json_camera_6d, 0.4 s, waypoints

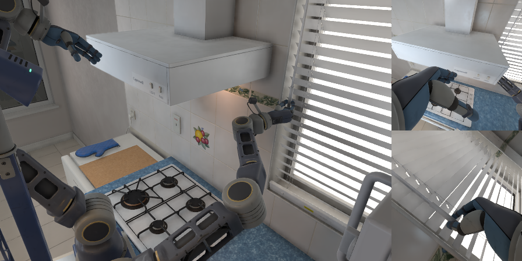R 347 -103 1037, 49 -62 62, 86 24 -45, 0, tips 13 31 104, 13 50 106, 6 37 54, -9 35 49. L -296 -203 767, 71 70 7, -21 30 -93, 81, tips 13 10 103, 18 -89 104, 3 -89 105, -11 -90 102. Camera 1041, 1 -88 -47
{"right": {"position": [0.347, -0.103, 1.037], "rotation": [-0.131, -0.752, -0.646, 0.861, 0.236, -0.450], "gripper": 0.000, "thumb": [0.013, 0.031, 0.104], "index": [0.013, 0.050, 0.106], "middle": [0.006, 0.037, 0.054], "ring": [-0.009, 0.035, 0.049]}, "left": {"position": [-0.296, -0.203, 0.767], "rotation": [0.672, -0.647, -0.359, -0.209, 0.300, -0.931], "gripper": 0.081, "thumb": [0.013, 0.010, 0.103], "index": [0.018, -0.089, 0.104], "middle": [0.003, -0.089, 0.105], "ring": [-0.011, -0.090, 0.102]}}

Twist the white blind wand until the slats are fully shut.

{"right": {"position": [0.345, -0.104, 1.038], "rotation": [-0.208, -0.785, -0.584, 0.584, 0.379, -0.718], "gripper": 0.000, "thumb": [0.017, 0.058, 0.090], "index": [0.019, 0.020, 0.089], "middle": [0.006, 0.037, 0.053], "ring": [-0.009, 0.035, 0.048]}, "left": {"position": [-0.296, -0.203, 0.767], "rotation": [0.671, -0.648, -0.360, -0.209, 0.300, -0.931], "gripper": 0.081, "thumb": [0.013, 0.010, 0.103], "index": [0.018, -0.089, 0.104], "middle": [0.003, -0.089, 0.105], "ring": [-0.011, -0.090, 0.102]}}
